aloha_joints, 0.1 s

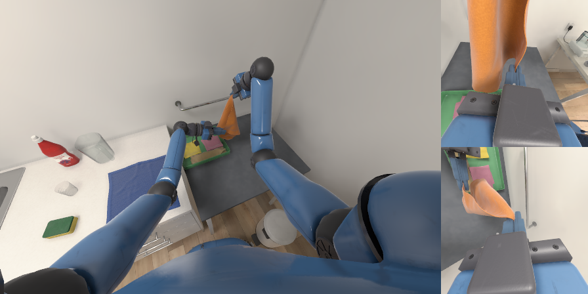R joints 3 47 100 16 -109 -102, 709 -186 1230, 59 23 -77, 73 25 64, 5. L joints -13 38 61 68 -77 -77, 652 -125 1051, 7 -94 -32, -100 -7 -2, 2. Torso joints 712. Base. Head -10 52. Camera 105 -13 1631, 60 -11 -79, -17 -98 0
[-0.231, 0.657, 1.070, 1.187, -1.336, -1.338, 0.02, 0.044, 0.825, 1.739, 0.275, -1.903, -1.778, 0.05, 0.712, 0.000, 0.000, 0.000, -0.176, 0.909]

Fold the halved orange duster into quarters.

[-0.232, 0.595, 1.260, 1.039, -1.374, -1.214, 0.04, 0.062, 0.811, 1.744, 0.290, -1.914, -1.784, 0.05, 0.712, 0.000, 0.000, 0.000, -0.176, 0.909]
